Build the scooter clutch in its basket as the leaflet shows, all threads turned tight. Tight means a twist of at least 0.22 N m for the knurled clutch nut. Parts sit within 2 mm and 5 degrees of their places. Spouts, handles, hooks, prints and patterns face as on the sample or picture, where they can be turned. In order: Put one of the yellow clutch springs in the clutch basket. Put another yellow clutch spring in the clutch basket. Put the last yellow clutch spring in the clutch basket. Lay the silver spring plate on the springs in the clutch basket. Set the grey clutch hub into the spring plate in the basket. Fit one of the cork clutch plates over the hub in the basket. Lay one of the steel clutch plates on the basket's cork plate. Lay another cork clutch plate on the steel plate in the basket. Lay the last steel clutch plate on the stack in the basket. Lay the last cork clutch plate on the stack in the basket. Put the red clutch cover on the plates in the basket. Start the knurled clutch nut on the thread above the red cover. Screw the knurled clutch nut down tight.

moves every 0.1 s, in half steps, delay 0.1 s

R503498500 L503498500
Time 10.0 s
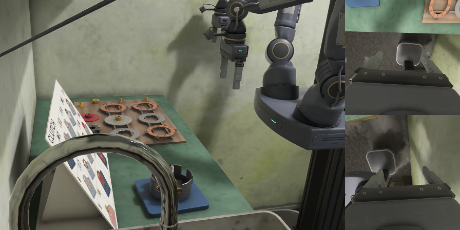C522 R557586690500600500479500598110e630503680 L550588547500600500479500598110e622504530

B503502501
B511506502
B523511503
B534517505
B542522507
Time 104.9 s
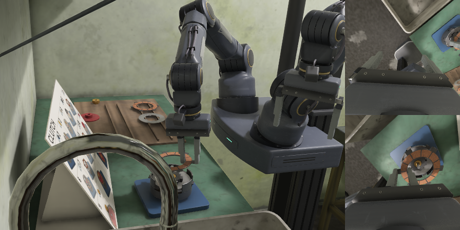C522 R518625478511599498402512518027e520539552 L579586451500600500412500548110e635510504

R501536504
R501530502
R501524502
R501512502
hold
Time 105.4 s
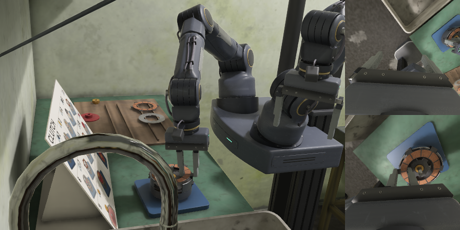C522 R518635478512599498402512518027e519543550 L579586451500600500412500548110e635510504

R501498502
hold
R501498502500500500510
R501498502500500500507
hold
hold
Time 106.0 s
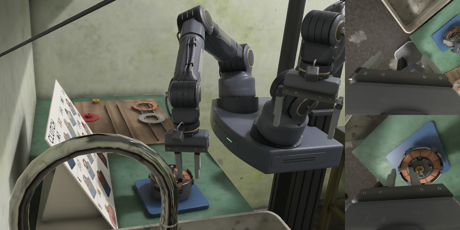C522 R518636478512599498402512518037e519543550 L579586451500600500412500548110e635510504

R500494503
R500476503
R500454507
R497438527500502500500
R491434551500508500503
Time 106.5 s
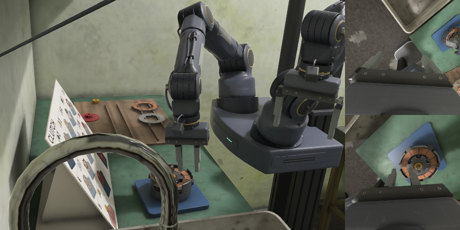C522 R518629479511599498402512519034e520541551 L579587451500600500412500548110e635510504

R483456579501516502500
R479482600500524503500e483440579
R478498605500526503500
R478500608501528502500
R478504608504528502500
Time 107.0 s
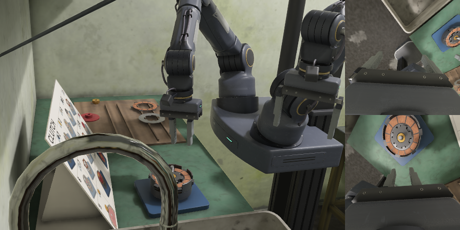C522 R513622503509600496407510537037e517524570 L579586452500600500412500548110e634510504

R476504609502528503500
R476504607502528503500
R478504605501526502500
R478504605501526502500
R478504608504528502500
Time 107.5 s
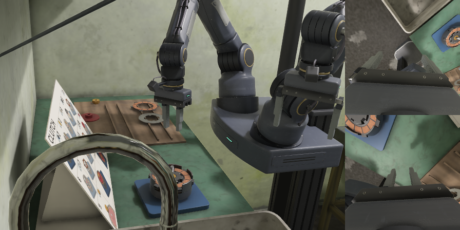C522 R506623532505600495420507560037e519514590 L579586451500600500412500548110e634510504

R478504608504528502500
R476504607504528502500
R476504609504528502500
R476504607502526503500
R478504608501526502500
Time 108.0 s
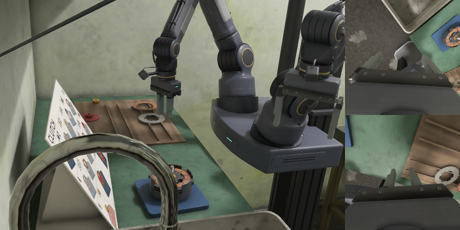C522 R499624561502600497439504579037e524508607 L579586452500600500412500548110e634510504

R478504605503526500500
R476506607504528502500
R480510604504528502500
R478520605504526502500
R480530599503524500500
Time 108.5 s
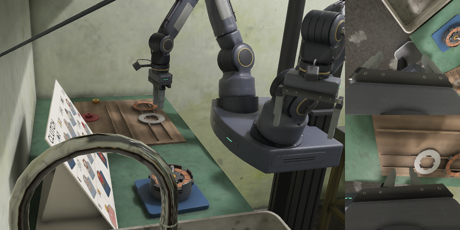C522 R493627590500600498462502592037e529506621 L579586452500600500412500548110e634510504

R485546568503514500500
R492556533503506500500
R497544512
R500522503
hold
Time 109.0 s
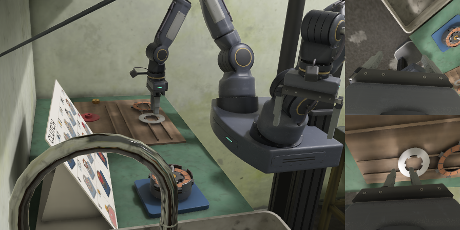C522 R490638603500600500471500596037e522510622 L579586452500600500412500548110e634510504

hold
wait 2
R502500499
R500500497
hold
hold
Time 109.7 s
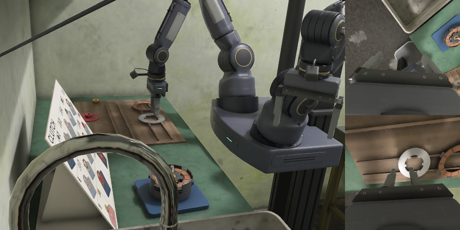C522 R490639603500600500471500596037e521511622 L579586452500600500412500548110e634510504

hold
R501516502
R501532502
R503538500
R502534499
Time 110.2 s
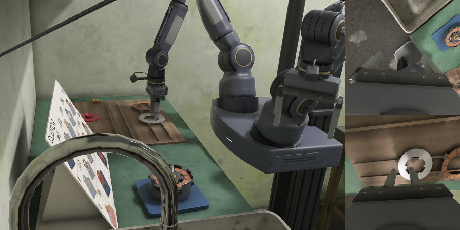C522 R490644603500600500471500596037e517513620 L579586452500600500412500548110e634510504

R501526502
R501516502
R501508502
hold
hold
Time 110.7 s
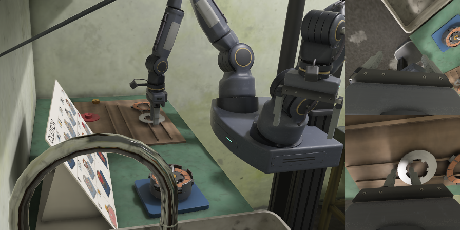C522 R490649602500600500471500596037e512516617 L579586452500600500412500548110e634510504

R500498500500500500463
hold
hold
R503500500
hold
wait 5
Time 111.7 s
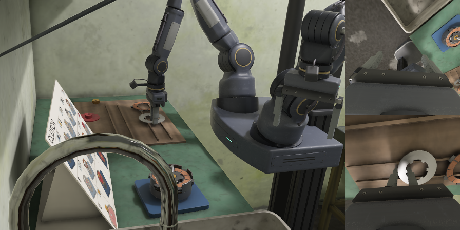C522 R490649602500600500471500596025e512516617 L579586452500600500412500548110e634510504

hold
R501484502
R503462500
R503436490498498501500
R507420475498496501500
R512428449500492500500
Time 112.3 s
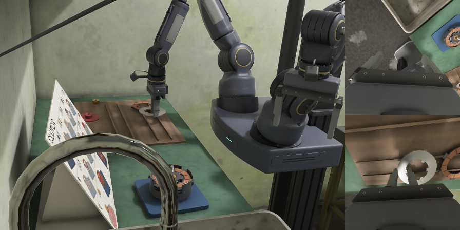C522 R490639601500600499470500595025e519512621 L579586452500600500412500548110e634510504

R515444422499490498500
R516462407499488498500
R518474400499486498500
R521484400499486498500
R520488401497486500500
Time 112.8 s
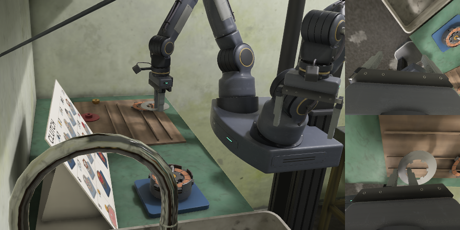C522 R495627578501600499460501591025e527507616 L579586452500600500412500548110e634510504

R520492401497488500500
R520490399497488500500
R519490397498486501500
R520490399497486500500
R520490399497486500500e486518443
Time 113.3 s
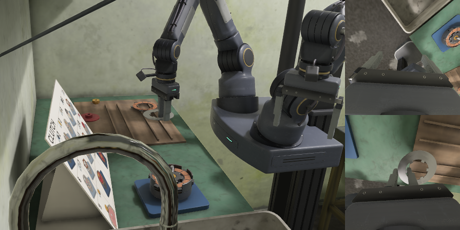C522 R500624550501600498448502586025e524509601 L579586452500600500412500548110e634510504

R520490401499488498500e489520444
R518490400499488498500e492522439
R520490399497486500500e496524436
R520490399497486500500e497526435
R521490403498488501500e498528437
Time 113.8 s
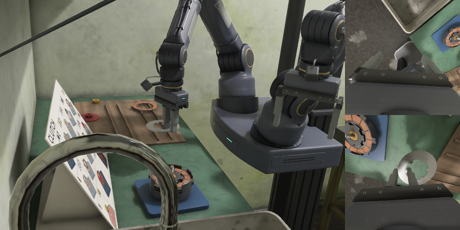C522 R505622521503600497438504578025e521514584 L579586451500600500412500548110e635510504

R521490403498488501500e501532437
R520490401497486500500e504536435
R520490401497486500500
R518490403497488500500
R520494401499488498500
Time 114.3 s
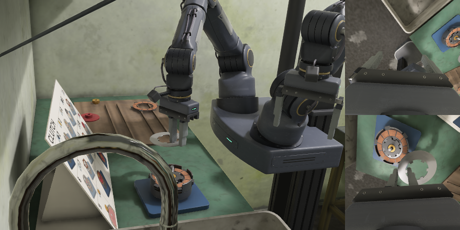C522 R510620493504600496429505570025e522524566 L579586451500600500412500548110e635510504

R519502407499488498500
R516520427
R510532456498498501500
R504526482
R500514497
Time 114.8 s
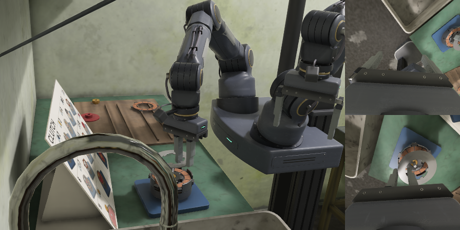C522 R514625474505600497424506565025e525538549 L579586451500600500412500548110e635510504

R500504503498500501500
R500500503
hold
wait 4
R501496504
hold
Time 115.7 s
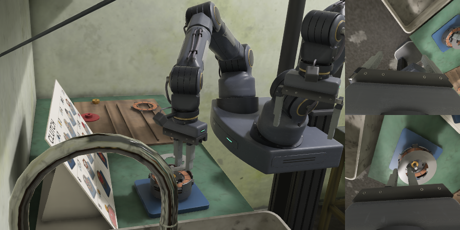C522 R514626473504600496424506565025e525540548 L579586451500600500412500548110e635510504

hold
hold
R501512502
R500526500
R501534502
R501532502
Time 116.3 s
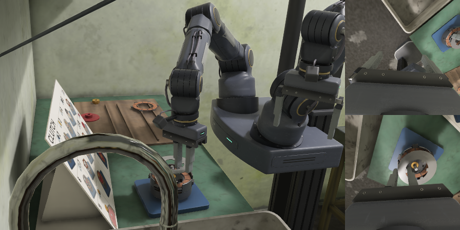C522 R514629473504600496424506565025e525541547 L579586451500600500412500548110e635510504

R501526502
R501518502
R502510503
R501504504500500500510
R500500503500500500507
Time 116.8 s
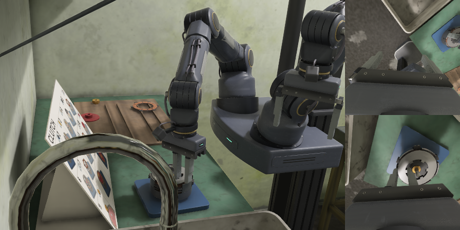C522 R514636473504600496424506565025e524544546 L579586451500600500412500548110e635510504

hold
R501498502
hold
hold
hold
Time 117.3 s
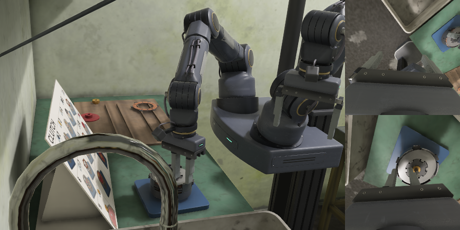C522 R514636473505600496424506565032e524544546 L579586451500600500412500548110e635510504

hold
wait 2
R502480503
R501464504
R499456506502500503500
R494458509504500505537
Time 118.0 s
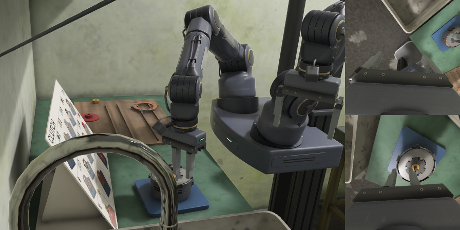C522 R514631474504600496424505565032e524542547 L579586451500600500412500548110e635510504

R483472517504500505500
R471488528504500505500
R468496531
R474498526501500502531
R486498515501500502500
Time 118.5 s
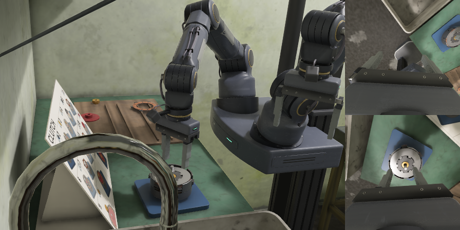C522 R507626479500600499424501565064e524538550 L579586452500600500412500548110e635510504

hold
hold
R502500503
R502512503
R501524502
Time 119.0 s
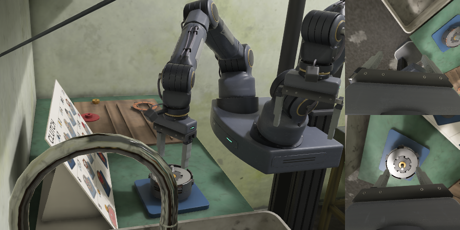C522 R507626480500600500424500565074e523537551 L579586451500600500412500548110e635510504

R500532503
R500532503
R501528502
R501518502
R500514503
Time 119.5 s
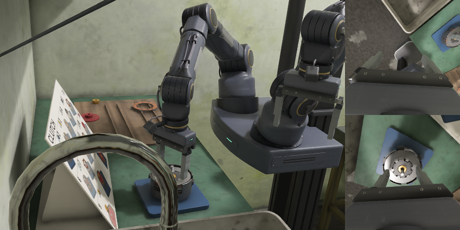C522 R507635480500600500424500565074e523541549 L579586451500600500412500548110e635510504

R501512504
R502506503
hold
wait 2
R504502502
R506502501
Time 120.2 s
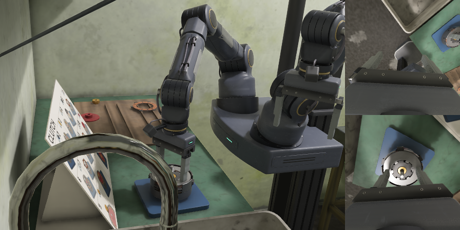C522 R506636480500600499424500565074e522542549 L579586451500600500412500548110e635510504

hold
hold
hold
R502478503
R502454506
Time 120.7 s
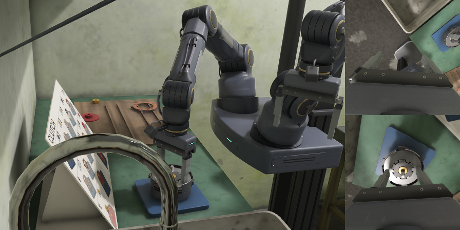C522 R507636480500600500424500565074e522542548 L579586451500600500412500548110e635510504

R500434520
R497426540500500500466
R492448570
R488474595
R486492607e482450577
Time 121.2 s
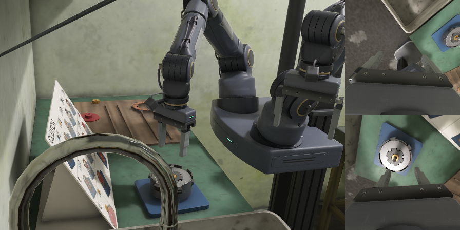C522 R506622491500600500424500565059e523530558 L579586451500600500412500548110e635510504

R488500605500502500500
R488504605
R488504605
R488502608
R488502605
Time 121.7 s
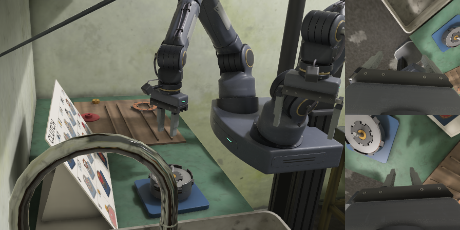C522 R502622520500600499425500566040e520517579 L579586451500600500412500548110e635510504

R488502605502502499500
R488504605
R488504605
R488502605
R488502605
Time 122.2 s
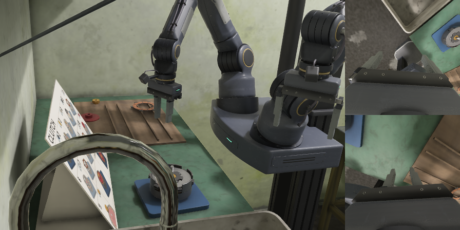C522 R498623550500600500425500566040e521511599 L579586452500600500412500548110e634510504

R488504605
R486504607501502502500
R487502604
R488502605
R488504608
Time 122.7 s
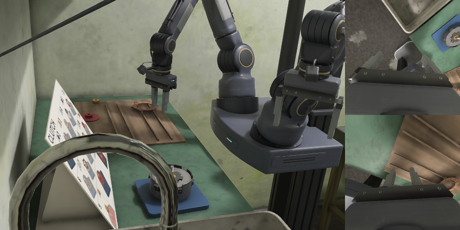C522 R494624579500600500426500567040e527507618 L579586452500600500412500548110e634510504

R488504603
R488504605502502499500
R487502604
R487502604
R486506607
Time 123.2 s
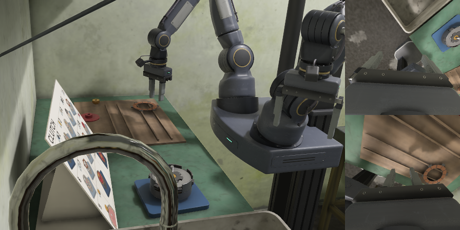C522 R491625607500600500426500567040e534507631 L579586452500600500412500548110e634510504

R488510605
R487518601
R488530595501502502500
R492546563
R497554530
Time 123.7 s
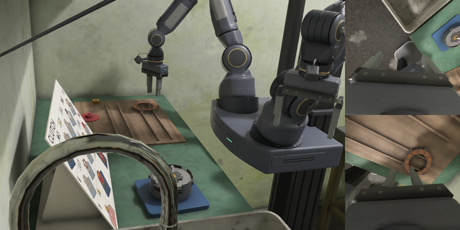C522 R487631635500600500427500568040e534509637 L579586452500600500412500548110e635510504

R500542510
R501520502
R502506499
hold
hold
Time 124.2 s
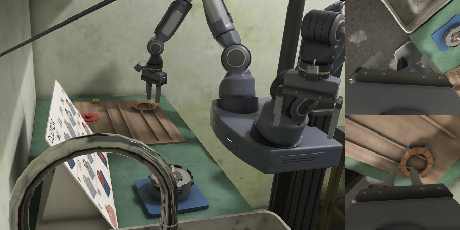C522 R487639637500600500427500568040e527513639 L579586452500600500412500548110e635510504

hold
hold
hold
R500500497
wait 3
R500514500
R500530500
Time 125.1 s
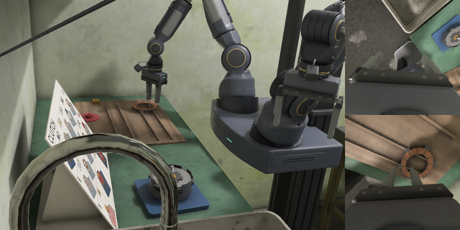C522 R487639636500600500427500568040e527513638 L579586452500600500412500548110e635510504

R501536502
R501534502
R502526499
R502516499
hold
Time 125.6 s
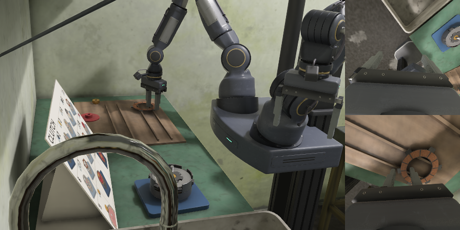C522 R487648636500600500427500568040e519518639 L579586452500600500412500548110e635510504

R501502502
R501500502500500500460
hold
hold
hold
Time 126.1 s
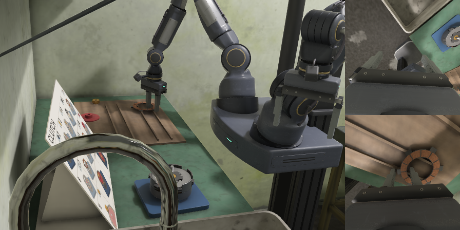C522 R487649636500600500427500568038e518518639 L579586452500600500412500548110e635510504

hold
hold
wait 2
R502480499
R502458496
R503432488500498500500
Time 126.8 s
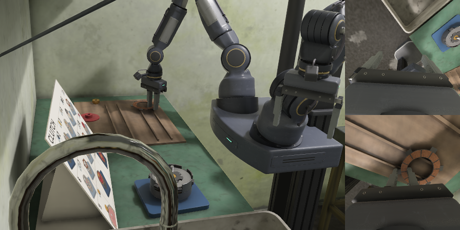C522 R487646636500600500427500568027e520517639 L579586452500600500412500548110e635510504

R506418471500496500500
R512426442500494500500
R519446414499492498500
R521466403499490498500
R520480399499488498500
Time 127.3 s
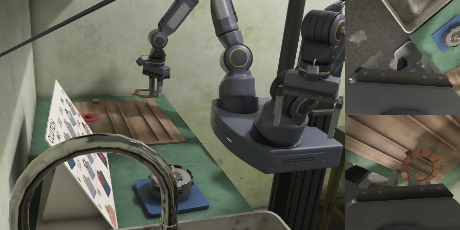C522 R490628621500600500423500564027e535508635 L579586452500600500412500548110e635510504

R522488397499488498500
R522492395498488501500
R522492395498490501500
R520492396499490498500
R522492397499488498500
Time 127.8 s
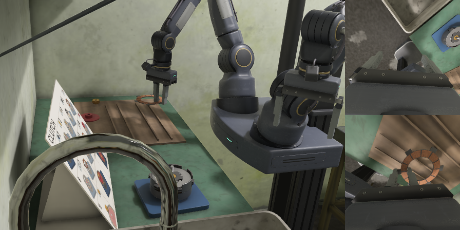C522 R496625592500600500417500555027e533506627 L579586452500600500412500548110e635510504

R522492395497488500500
R520492396497490500500
R521492393500490500500
R522492397500488500500
R522492395499488498500
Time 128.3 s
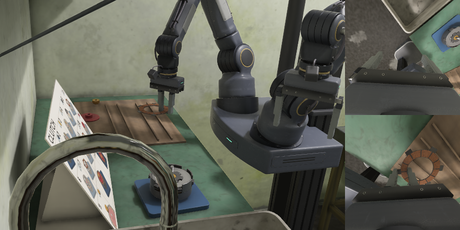C522 R501623563501600500411501546027e526508613 L579586452500600500412500548110e635510504

R522492397497490500500
R520492399498488501500
R522492397500488500500
R522492397499490498500
R522490397497490500500
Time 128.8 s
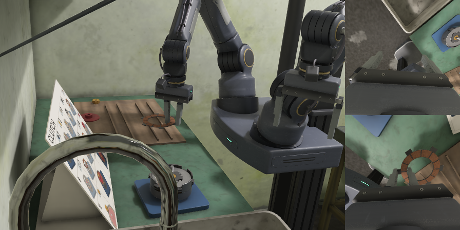C522 R507622534502600500407502536027e521512594 L579586452500600500412500548110e635510504

R522490397498488501500
R521492400500488500500
R522492397499488498500
R522492397497490500500
R523492399498490501500
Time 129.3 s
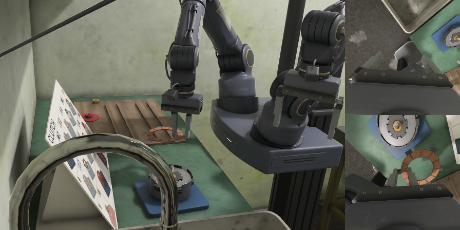C522 R513620505503600500403503526027e521520574 L579586451500600500412500548110e635510504

R523496396498490501500
R521504400497490500500
R514518425
R509532451498496501500
R503528478
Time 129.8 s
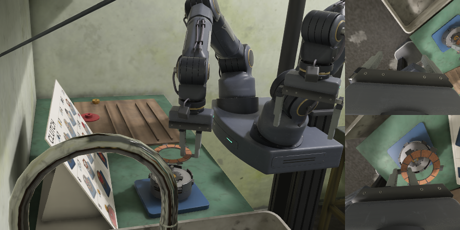C522 R518622480504600499402504519027e524533554 L579586451500600500412500548110e635510504

R501516494
R501504502
hold
hold
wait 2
R501498504
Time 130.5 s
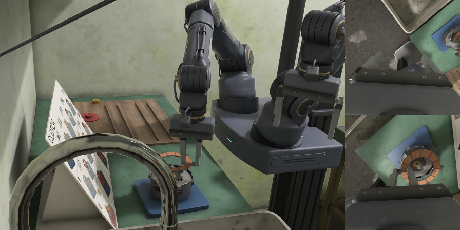C522 R518626478503600499402503518027e525537550 L579586451500600500412500548110e635510504

hold
R501498504
hold
hold
R501514502
R501528502500502500500
